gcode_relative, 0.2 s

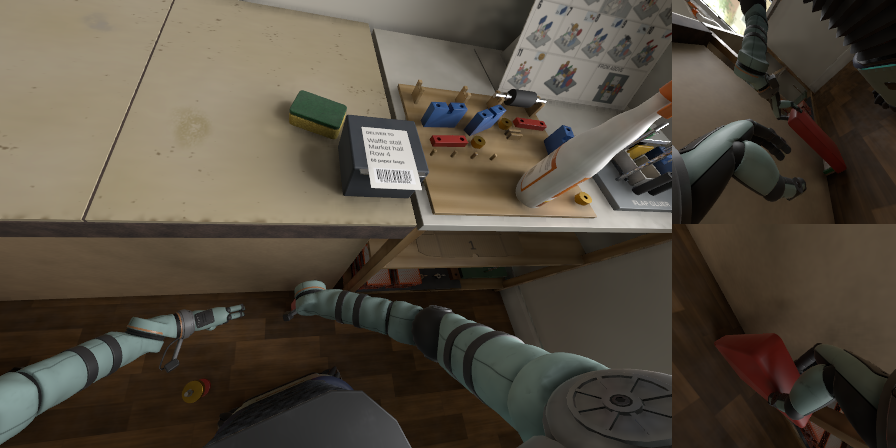R 424 -170 238, -42 -23 -88, 90 -20 -38, 2, tips 12 27 103, 15 44 104, 5 41 102. L 449 76 279, 3 -37 -93, -9 92 -37, 35, tips 12 -15 104, 18 -63 105, 4 -63 105. Base. Head -22 36. Camera 317 -33 1056, 38 -30 -88, -33 -93 18

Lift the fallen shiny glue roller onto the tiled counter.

T1 G91 G1 X0.3 Y-0.4 Z3.9 A0.1 B0.1 C0.5 S0.0
T2 G91 G1 X0.0 Y0.0 Z0.0 A0.0 B0.0 C0.0 S35.4
